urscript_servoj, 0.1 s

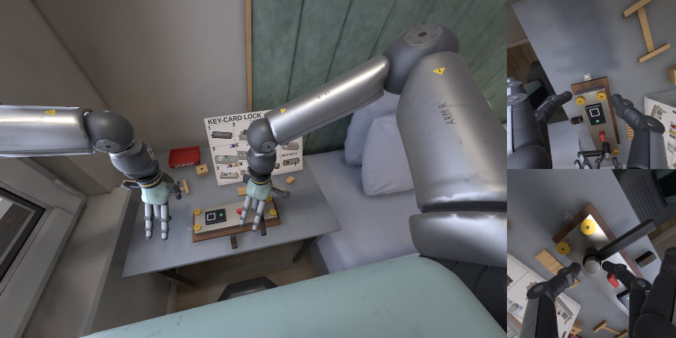R joints 111 22 -122 121 -61 5 39, 421 -97 105, 0 -1 -100, -83 56 0, 32, tips 0 -26 145, 23 102 129, 0 24 146, -23 102 130. L joints 118 40 -122 125 -67 10 -28, 436 191 154, 0 0 -100, 95 -32 0, 59, tips 0 39 145, 23 -100 131, 0 -38 147, -23 -99 132. Torso joints 649. Base. Camera 130 -15 656, 63 -13 -77, -20 -98 0
servoj([1.9372, 0.3876, -2.1245, 2.1077, -1.0588, 0.0911, 0.6765]) # right
rq_move(191) # right
set_thumb([0.000, -0.026, 0.145]) # right
set_index([0.023, 0.102, 0.129]) # right
set_middle([0.000, 0.024, 0.146]) # right
set_ring([-0.023, 0.102, 0.130]) # right
servoj([2.0606, 0.6916, -2.1339, 2.1779, -1.1637, 0.1699, -0.4853]) # left
rq_move(136) # left
set_thumb([0.000, 0.039, 0.145]) # left
set_index([0.023, -0.100, 0.131]) # left
set_middle([0.000, -0.038, 0.147]) # left
set_ring([-0.023, -0.099, 0.132]) # left
set_torso([0.649])
set_base([0.000, 0.000, 0.0000])

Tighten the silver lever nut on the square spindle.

servoj([1.9692, 0.3700, -2.1662, 2.1137, -1.0146, 0.0993, 0.1904]) # right
rq_move(190) # right
set_index([0.023, 0.102, 0.130]) # right
set_ring([-0.023, 0.103, 0.129]) # right
servoj([2.0592, 0.6911, -2.1345, 2.1775, -1.1629, 0.1681, -0.4852]) # left
rq_move(135) # left
set_index([0.023, -0.103, 0.129]) # left
set_middle([0.000, -0.037, 0.147]) # left
set_ring([-0.023, -0.103, 0.128]) # left
set_base([0.000, 0.000, -0.0005])
